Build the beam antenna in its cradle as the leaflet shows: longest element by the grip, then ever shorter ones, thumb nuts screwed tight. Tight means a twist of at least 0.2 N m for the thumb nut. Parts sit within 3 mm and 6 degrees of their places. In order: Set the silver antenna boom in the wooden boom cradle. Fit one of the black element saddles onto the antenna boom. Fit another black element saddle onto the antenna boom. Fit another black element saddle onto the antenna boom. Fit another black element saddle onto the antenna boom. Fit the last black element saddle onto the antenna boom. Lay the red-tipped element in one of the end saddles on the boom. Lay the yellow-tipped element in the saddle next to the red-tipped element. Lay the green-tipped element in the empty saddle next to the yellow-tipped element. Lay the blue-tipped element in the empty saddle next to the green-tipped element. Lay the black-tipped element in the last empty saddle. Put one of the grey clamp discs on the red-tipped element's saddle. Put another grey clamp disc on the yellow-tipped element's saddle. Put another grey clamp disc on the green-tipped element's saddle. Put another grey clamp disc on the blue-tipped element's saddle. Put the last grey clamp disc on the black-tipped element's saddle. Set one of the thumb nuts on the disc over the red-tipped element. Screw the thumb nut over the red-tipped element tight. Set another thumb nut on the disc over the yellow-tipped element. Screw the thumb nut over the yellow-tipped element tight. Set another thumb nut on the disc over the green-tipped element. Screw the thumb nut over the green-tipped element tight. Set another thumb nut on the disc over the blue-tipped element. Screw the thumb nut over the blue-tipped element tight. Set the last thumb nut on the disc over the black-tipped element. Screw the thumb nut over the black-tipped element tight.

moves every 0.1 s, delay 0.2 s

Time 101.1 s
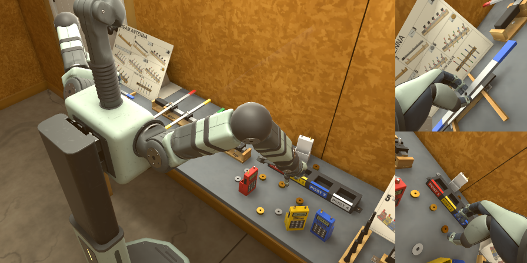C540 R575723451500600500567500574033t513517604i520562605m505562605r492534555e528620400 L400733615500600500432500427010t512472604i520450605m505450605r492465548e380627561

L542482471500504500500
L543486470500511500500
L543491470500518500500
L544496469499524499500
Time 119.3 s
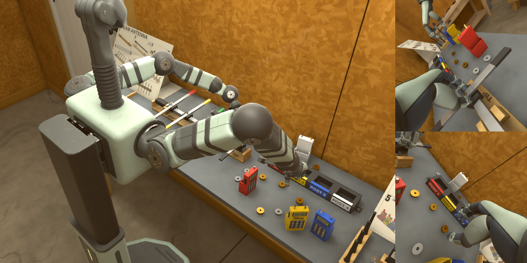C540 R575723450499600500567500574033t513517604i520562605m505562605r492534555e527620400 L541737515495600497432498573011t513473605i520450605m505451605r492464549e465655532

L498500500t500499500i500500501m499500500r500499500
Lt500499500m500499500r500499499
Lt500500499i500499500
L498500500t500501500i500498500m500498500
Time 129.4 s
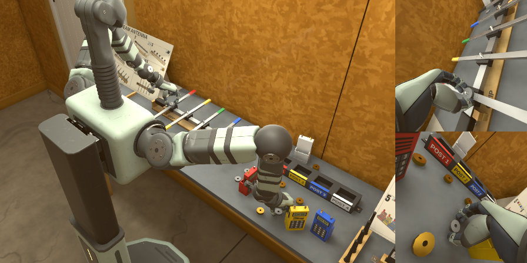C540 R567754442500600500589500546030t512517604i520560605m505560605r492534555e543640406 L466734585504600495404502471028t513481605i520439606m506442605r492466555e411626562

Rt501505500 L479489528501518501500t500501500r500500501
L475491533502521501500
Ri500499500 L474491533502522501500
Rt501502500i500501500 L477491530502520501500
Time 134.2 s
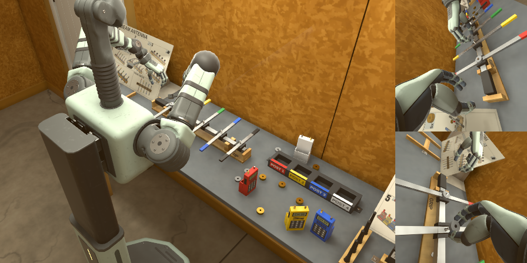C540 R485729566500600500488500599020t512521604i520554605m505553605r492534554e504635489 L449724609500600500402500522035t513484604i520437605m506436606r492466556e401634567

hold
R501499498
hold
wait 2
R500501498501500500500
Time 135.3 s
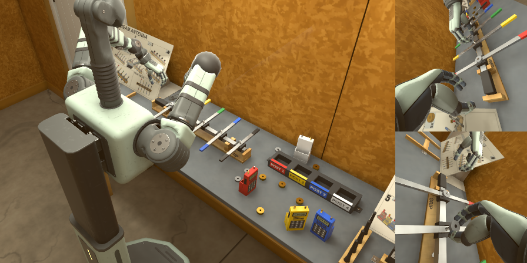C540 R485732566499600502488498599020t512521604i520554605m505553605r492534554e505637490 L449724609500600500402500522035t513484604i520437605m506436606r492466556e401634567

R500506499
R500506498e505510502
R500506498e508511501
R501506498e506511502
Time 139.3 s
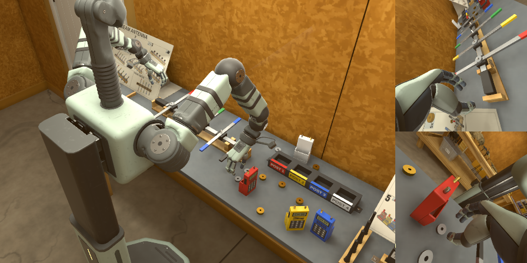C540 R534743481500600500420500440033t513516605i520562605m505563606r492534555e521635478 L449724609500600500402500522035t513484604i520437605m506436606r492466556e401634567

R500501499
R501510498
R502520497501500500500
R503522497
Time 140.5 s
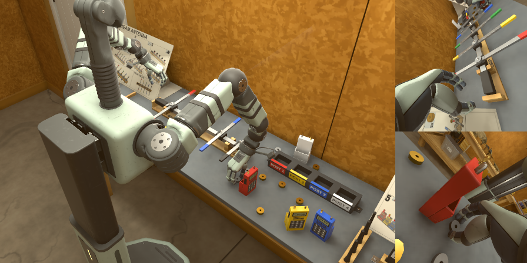C540 R534754480500600500420500440024t513521605i521560606m505557606r492534555e525645480 L448724609500600500402500522035t513484604i520437605m506436606r492466556e401634567

Rt502521493i498486497m500490496
Rt501514496i499490498m500491497r500500497
Rm500491497
Rt500512496i499493498m500492497r500500498
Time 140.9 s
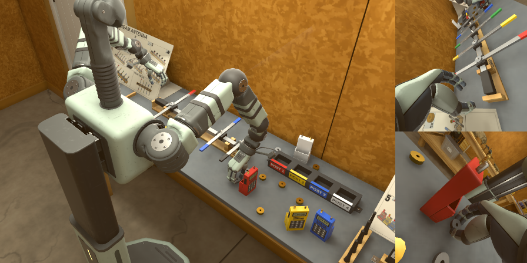C540 R535754480500600500420500440017t513526604i520556605m505555605r492534553e525645480 L448724609500600500402500522035t513484604i520437605m506436606r492466556e401634567

Rt500510497i499495499m500494498r500500498
R501500500t500507498i499496499m500496498r500500498
R500490501501501500500t499506498i500497499r500500498
R498478503500504500500m500495498r500500498
R494467510500511500500i500498500r500501498
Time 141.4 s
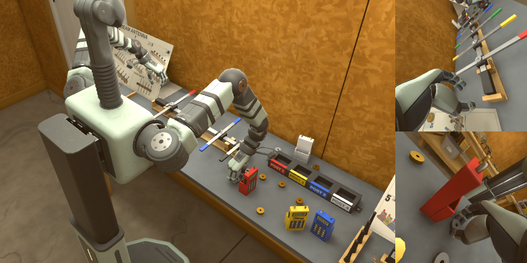C540 R535754481500600500420500440018t513525604i520556605m505556605r492534550e525644480 L449724609500600500402500522035t513484604i520437605m506436606r492466556e401634567

R490460517501518500500t500508498e509471474
R489456521500523500500t501509498i499497500r500501499
R489455524500526501500r500501499
R487458528500528501500i499496499m500494498
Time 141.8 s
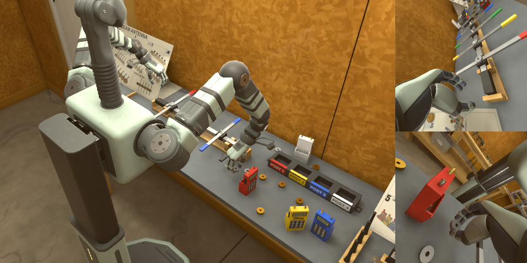C540 R532739487500600500409500458018t513525604i520556605m505555605r492535548e526630470 L448724609500600500402500522035t513484604i520437605m506436606r492466556e401634567

R485463532500532501500t500507498
R483477535500535501500t500506498i500497499m500496499
R482489537501538500500
R482496539501540500500t500506499i500498500
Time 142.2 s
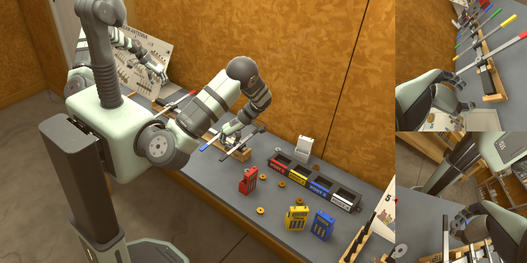C540 R525721503500600500400500509018t513524604i520555605m505555605r492536547e530624457 L449724609500600500402500522035t513484604i520437605m506436606r492466556e401634567

R481498540500540501500m500495499
R480500539500539501500t500507499
R480501539501540500500
R480505540501540500500t500504499i500499499m500497499
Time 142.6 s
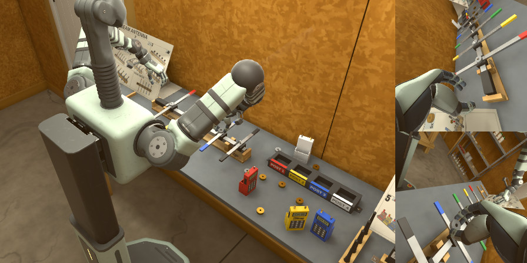C540 R516720521500600499423500564018t513524604i520556606m505555605r492536547e531624456 L449724609500600500402500522035t513484604i520437605m506436606r492466556e401634567

R480509540501539501500t500503499m500498499r500500501
R480515538500539501500t500502499i500500499r500499502
R482518535500536500500t500501499m500499499r500499503e478512538
R485515528501529500500t500504499i500499500m500497499
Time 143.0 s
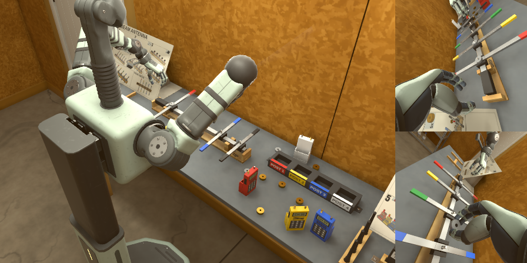C540 R509723537499600500466500594019t513524604i520556605m505555605r492536548e524625467 L449724609500600500402500522035t513484604i520437605m506436606r492466556e401634567

R490511519501520500500t500508498i499497500m500495498
R494506508500510499500t501512497i499495500m500493498r500501499
R498502501500503499500t501512497i499495499r500501498
Rt500511497
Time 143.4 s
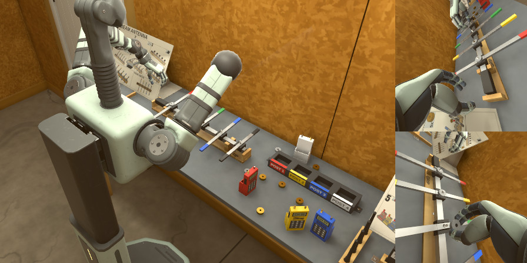C540 R503729549500600500505500600018t513524604i520555605m505555605r492535550e517628477 L449724609500600500402500522035t513484604i520437605m506436606r492466556e401634567

Rt500508498i499497499m500495498r500501498
Rt500506499i500498500m500496499
Rt500505499i500499500m500497499r500500499
R500502498501500500500t500503499i500499500r500499501
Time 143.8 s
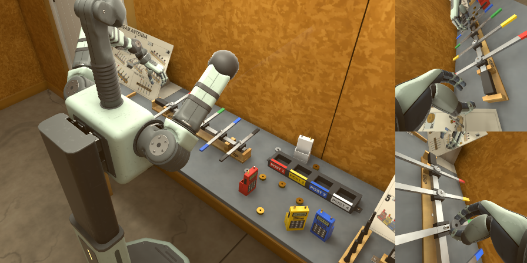C540 R504729548500600500505500600018t513525604i520555605m505555605r492536548e517628477 L449724609500600500402500522035t513484604i520437605m506436606r492466556e401634567

R499505498t500502500i500500499m500498499r500499502
R500508498501500499500r500499503
R500510499501500499500t500501500r500499503
R500509499t500504499m500497499
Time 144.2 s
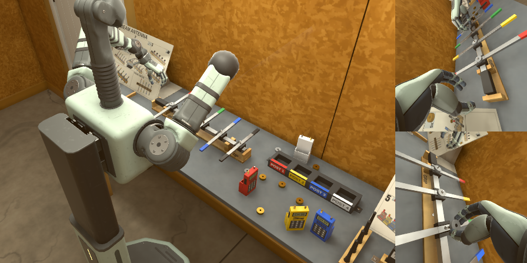C540 R503731549500600501505499600019t513523604i520556605m505555605r492535549e517630478 L449724609500600500402500522035t513484604i520437605m506436606r492466556e401634567

R500506498t500505499
R500506498t500506499
R500507498t501506498i499498500m500496498r500500499
R500507499r500501498
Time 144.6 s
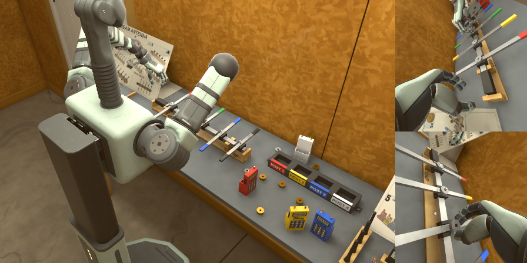C540 R503735549501600502505498600019t513524604i520556605m505555605r492535551e517632480 L449724609500600500402500522035t513484604i520437605m506436606r492466556e401634567

R500507499
R500505498t500506499r500501498
R500502498t500509498i500497500m499495499
Rt500510498i500496500r500500498
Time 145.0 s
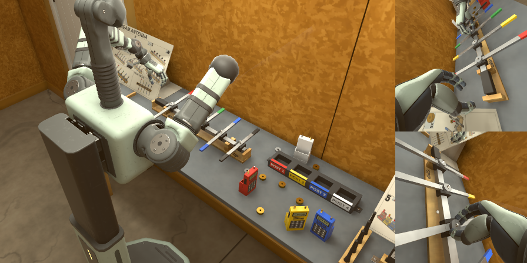C540 R503738549501600502505498600019t514524604i520556605m505555605r492535549e518635481 L449724609500600500402500522035t513484604i520437605m506436606r492466556e401634567

Ri500496499
Rt500507498i500497499m500496499
Rt500503499i500499499m500498499
R500500498t500499500i499500500m501500500r500500501
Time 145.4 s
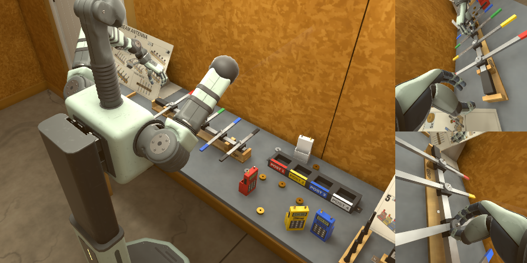C540 R503738548501600502505498600017t513525604i520555605m504555605r492536547e518635481 L449724609500600500402500522035t513484604i520437605m506436606r492466556e401634567

Ri500501500m500501500
Rm500501500
Rt500499500i500502500m500502500
hold
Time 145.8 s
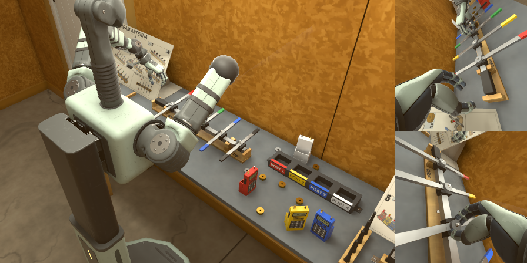C540 R503738548501600502505498600020t513523604i520556605m505556605r492536548e518635481 L449724609500600500402500522035t513484604i520437605m506436606r492466556e401634567

R501493499t500495500i500505500m500506500
R502482499t500494500i500505500m500508501r500499503
R511478495m500505500r500499505
R527482489t499497500
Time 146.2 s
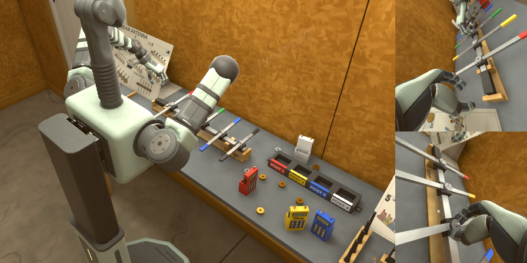C540 R504736548501600502505498600026t513520604i520560605m505559605r492536548e517632480 L449724609500600500402500522035t513484604i520437605m506436606r492466556e401634567

R541487484500502500500r500499504
R548491482500506500500r500499503
R551494482500514501500
R550496482499525501500
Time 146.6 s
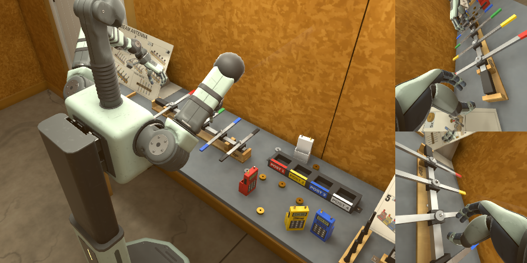C540 R517729544501600502508498600033t513517604i520563605m505563605r492534554e524628470 L449724609500600500402500522035t513484604i520437605m506436606r492466556e401634567

R550497481499533500500m501499500
R549499481500537500500
R550500482500538500500e504507502
R551501481499537500500
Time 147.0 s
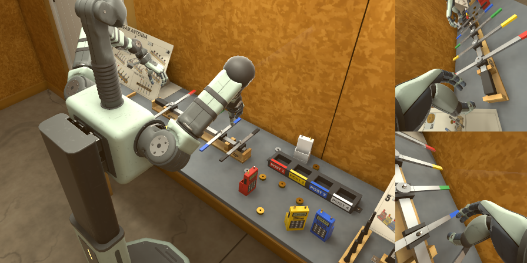C540 R539727536500600501547499588033t512516604i520563605m505562605r492534555e527627466 L449724609500600500402500522035t513484604i520437605m506436606r492466556e401634567

R549506481499532500500
R547514483500524500500
R545521483500514500500
R543527483500506500500
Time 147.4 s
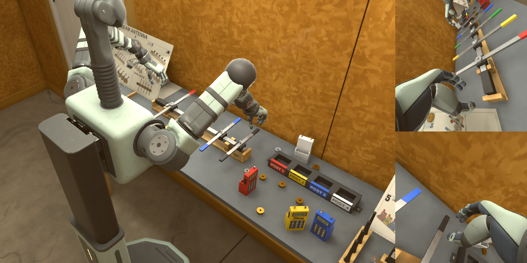C540 R564731528500600500586500550033t512516604i520563605m506562605r492534555e530632467 L449724609500600500402500522035t513484604i520437605m506436606r492466556e401634567

R537526485
R528521488
R517513493
R506505497
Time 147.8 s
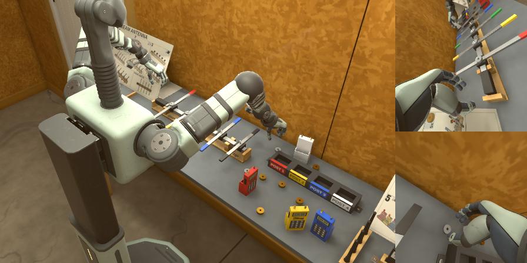C540 R580742522499600500589501546033t512516604i520563605m506562605r492534555e536643466 L449724609500600500402500522035t513484604i520437605m506436606r492466556e401634567

hold
R499499498
hold
R500505499
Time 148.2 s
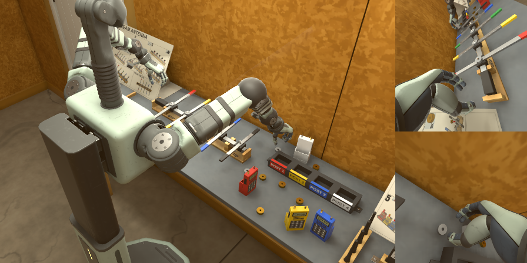C540 R582743521500600500589500546033t512516604i520563605m506562605r492534555e537644465 L449724609500600500402500522035t513484604i520437605m506436606r492466556e401634567

R498516500
R498521501500501500500
R499520500
R499517499
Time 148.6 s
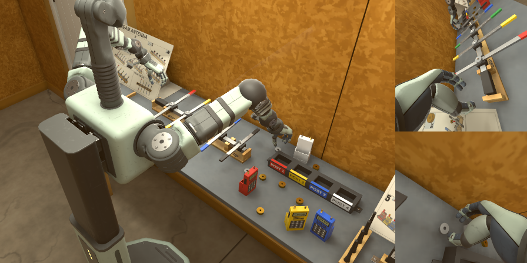C540 R581748521500600500589500546033t512516604i520563605m506562605r492534555e537649467 L449724609500600500402500522035t513484604i520437605m506436606r492466556e401634567

R499513499
R500507499t500503500i500496500m500497500
R500503498t500505500i500495500m500496500
Ri500495500
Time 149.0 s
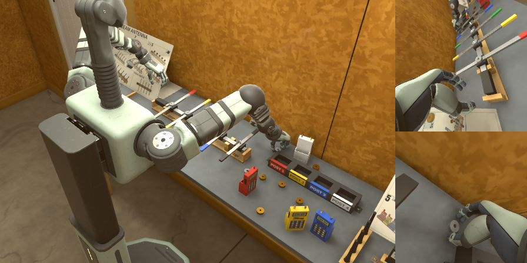C540 R581755522500600500589500545033t512516604i520562605m506562605r492534555e537653469 L449724609500600500402500522035t513484604i520437605m506436606r492466556e401634567

R500502498t500505500i500495500m500496500
Rt500505500
Rt500501500i499500500m500501501
Rt501514497i499494499m499495499r500500499
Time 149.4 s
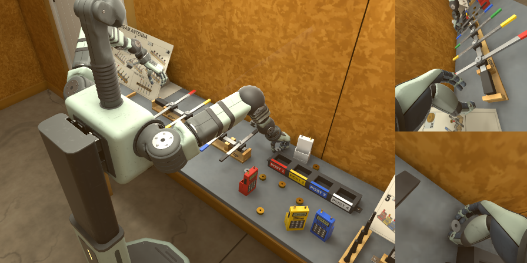C540 R581755522500600500589500545024t512519605i520555605m506556605r492534555e537654469 L448724609500600500402500522035t513484604i520437605m506436606r492466556e401634567

Rt503525492i498488496m499489496r500500497
R500502498500500499500t503528490i498487496m499488495
Rt502517495i499491498m500494498
Rt501509498i499494499m500498500r500500498
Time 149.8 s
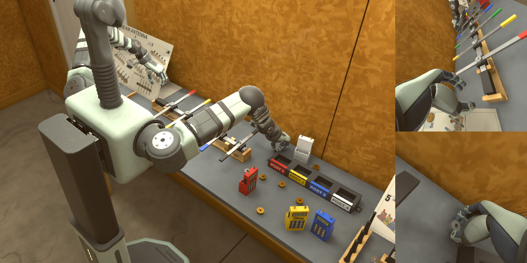C540 R581755522500600500589500545016t512524604i520554605m505553604r492534553e537654469 L449724609500600500402500522035t513484604i520437605m506436606r492466556e401634567

R499496498t501507499i500495499m500499500r500500498
R497486499500499500500t501505499i500497499m500499500r500500498
R490475500500496500500t501502500i500498499m501500500r500500498
R478469502500493500500r500501499
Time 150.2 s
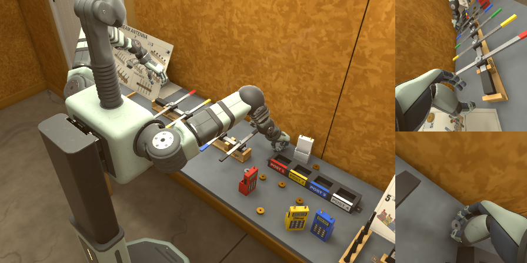C540 R581754522500600500589500545018t512523604i520554606m505554605r492534551e537651469 L449724609500600500402500522035t513484604i520437605m506436606r492466556e401634567

R469466504500490500500t500501500m500501500
R465464505500489500500i499498500r500501501
R465464505500488500500r500500502
R465465505500488501500t501501500i499499500r500500503e490472489
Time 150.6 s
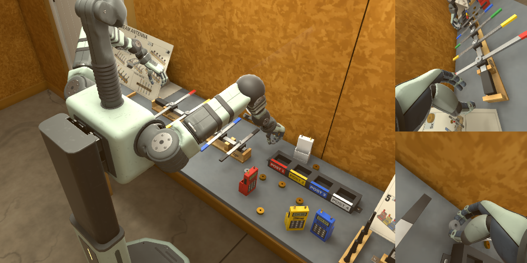C540 R569738524501600500582499557020t512522605i520554605m505555605r492535550e534636465 L449724609500600500402500522035t513484604i520437605m506436606r492466556e401634567

R462469505500487501500e490476491
R458476506500486500500r500500502e488479495
R455487506500485500500
R453500507500484500500
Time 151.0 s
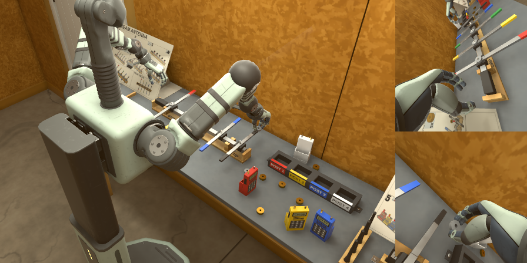C540 R554725526501600500571499571021t513521605i519554606m505555605r492534553e528624461 L449724609500600500402500522035t513484604i520437605m506436606r492466556e401634567

R452508508500484500500r500500501
R453512507499485501500t500501499
R460512505500487501500
R470509503501490500500
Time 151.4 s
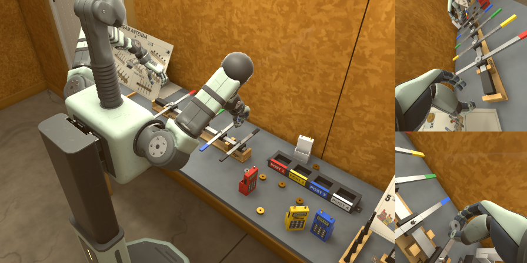C540 R533726530501600500551500586021t513521605i519554606m505555605r492534554e524623466 L449724609500600500402500522035t513484604i520437605m506436606r492466556e401634567

R481505501500493500500t500503500i500498500
R492501499t500506499i500496499m500498499r500500499
Rt500508499i500495499m500497499r500500498
Rt500507499
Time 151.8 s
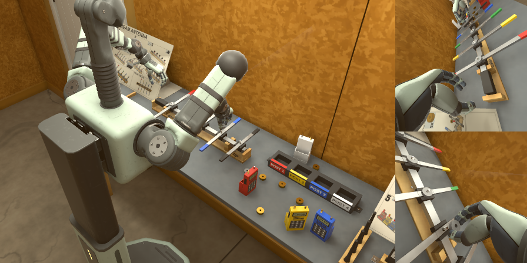C540 R521729532501600500539500592020t513522604i520554606m505555605r492534554e522624469 L449724609500600500402500522035t513484604i520437605m506436606r492466556e401634567

Rt501505499i500496499r500500498
R500501499502500501500t501503499i500497499m500499500r500500498
R501504498503500501500t501502499i499498499m500500501r500500499
R502506497503500501500
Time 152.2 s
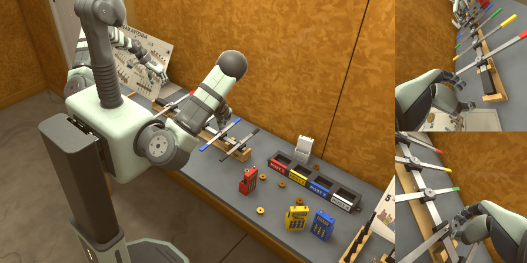C540 R521729532500600500539500592018t512523604i520554606m505554605r492534552e523624468 L449724609500600500402500522035t513484604i520437605m506436606r492466556e401634567

R501508498t501502500r500500501
R500508498t501501500r500500502
R499507499i500498500m500500499
R500506499t500502500r500500502
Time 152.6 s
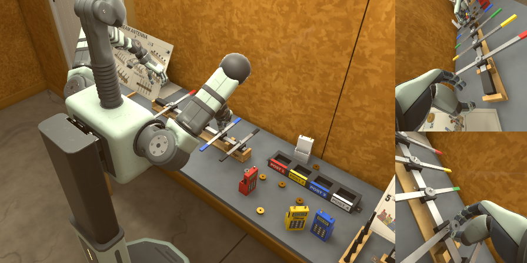C540 R522733532499600503539498592020t512522604i520554605m505554606r492534551e525627469 L449724609500600500402500522035t513484604i520437605m506436606r492466556e401634567

R500506498
R500507498
R500507499
R500505499
